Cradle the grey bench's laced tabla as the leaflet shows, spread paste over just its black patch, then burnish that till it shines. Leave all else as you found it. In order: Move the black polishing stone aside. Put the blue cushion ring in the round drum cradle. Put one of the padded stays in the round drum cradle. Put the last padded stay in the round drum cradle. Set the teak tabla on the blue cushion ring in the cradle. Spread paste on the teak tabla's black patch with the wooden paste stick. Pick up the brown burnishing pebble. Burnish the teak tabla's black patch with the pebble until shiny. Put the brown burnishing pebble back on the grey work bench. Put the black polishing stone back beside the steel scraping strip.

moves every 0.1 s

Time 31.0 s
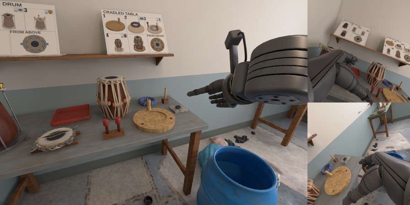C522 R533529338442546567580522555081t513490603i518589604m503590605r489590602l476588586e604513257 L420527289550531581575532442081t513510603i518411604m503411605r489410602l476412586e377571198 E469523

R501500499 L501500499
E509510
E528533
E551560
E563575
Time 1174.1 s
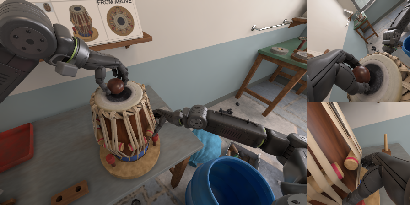C542 R494610336424557469462499593081t513489603i518589604m503590605r490590602l476588585e603586293 L473554329510599509430513430042t513488604i517435605m503433606r489438602l477438592e397555280 E486543

L479503478
L468503468
L473502473
L493502493
L519502518
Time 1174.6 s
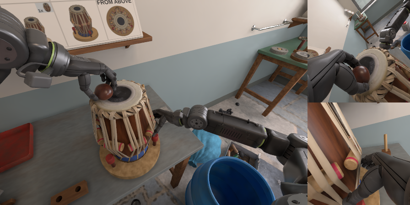C542 R494609336424557469462499592081t513489603i518589604m503590605r490590602l476588585e603586293 L465554321510599510430514430042t512488604i517435605m503432606r489437602l477438592e390556273 E486543

L532503530
L528503526
L509503507
L483502482
L470502469
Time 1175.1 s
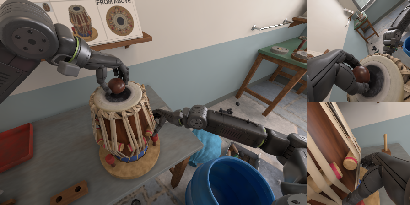C542 R494610336424557469462499592081t513489603i518589604m503590605r490590602l476588585e602586292 L473554328509599509430513430042t512488604i517435605m503432606r489437602l477438592e395555279 E486543

L470503470
L487502487
L514502513
L530502529
L532503531
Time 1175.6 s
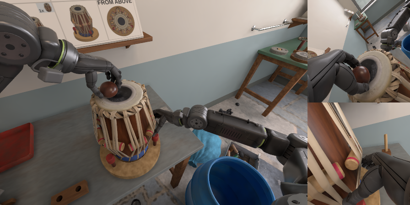C542 R494609336424557469462499593081t513489603i518589604m503590605r490590602l476588585e603586293 L470554325510599509430513430042t512488604i517435605m503432606r489437602l477438592e394555277 E486543

L515503514
L488502487
L470502470
L466502466
L481502481
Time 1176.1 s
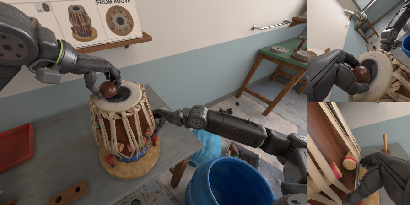C542 R494610336424557469462499592081t513489603i518589604m503590605r490590602l476588585e603586292 L466554322510599510430514430042t512488604i517435605m503432606r489437602l477438592e390555273 E486543

L509502508t503467490i500517496
L530502528
L536502534
L522503519
L494503491
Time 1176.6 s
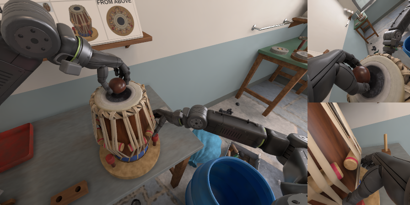C542 R494610336424557469462499593081t513489603i518589604m503590605r490590602l476588585e603586293 L473554329509599509430513430042t513488604i518436605m503433606r489438602l477438592e398554280 E486543

L471502470
L462502462
L475502475
L503502503
L528502528
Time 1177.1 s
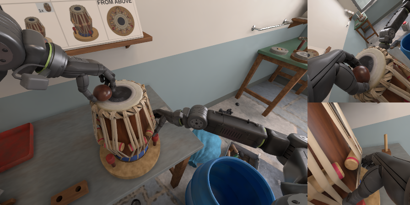C542 R494609336424557469462499592081t513489603i518589604m503590605r490590602l476588585e603586293 L465554321510599510430514430042t513488604i519435605m503432606r489438602l477438592e390556273 E486543

L541503539
hold
L501502498
L480502479
L479503479
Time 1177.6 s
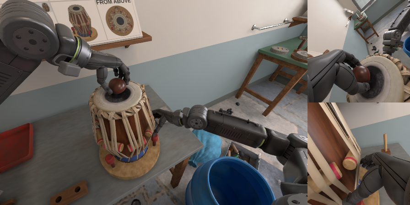C542 R494610336424557469462499592081t513489603i518589604m503590605r490590602l476588585e602586292 L472554327509599509430513430041t513488604i519435605m503432606r489438602l477438592e395554278 E486543

L487503487
hold
hold
hold
Le498498498
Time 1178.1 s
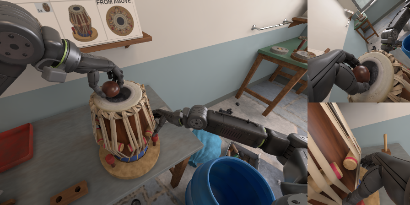C542 R494610336424557469462499592081t513489603i518589604m503590605r490590602l476588585e603586292 L469554324510599510430514430041t513488604i519435605m503432606r489437602l477438592e393555276 E486543

hold
hold
hold
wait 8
L502503501
L515502515
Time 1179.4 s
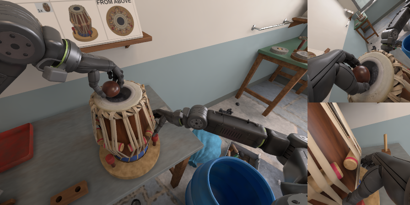C542 R494610336424557469462499592081t513489603i518589604m503590605r490590602l476588585e603586293 L470554325510599509430513430042t513488604i519435605m503432606r489438602l477438592e393554276 E486543

L527503526500501500500
L515503514
L490503489
L465503466
L457502458
